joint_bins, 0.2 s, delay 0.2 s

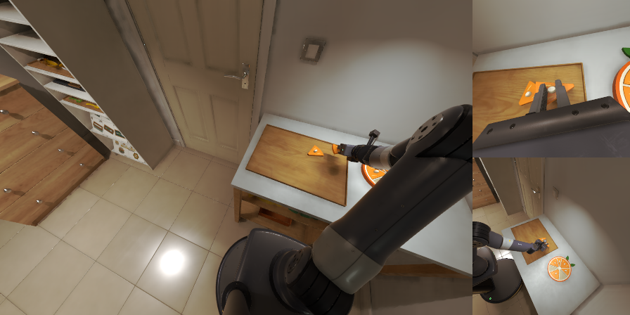R joints 20 46 89 -94 -25 -107, 651 -113 106, 72 19 -67, 23 -97 -3, 19. Torso joints 484. Base. Camera 9 181 700, 54 22 -81, 38 -92 0

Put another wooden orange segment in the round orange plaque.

153 147 92 95 77 126 0 128 128 128 128
